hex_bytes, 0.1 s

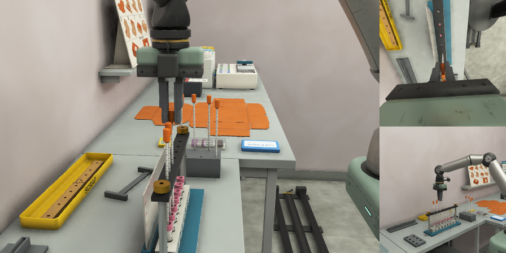R -33 191 674, 0 100 -1, 100 0 -9, 11. Camera 442, 0 30 95, 100 0 0

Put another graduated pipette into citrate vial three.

80280083A800800800E93
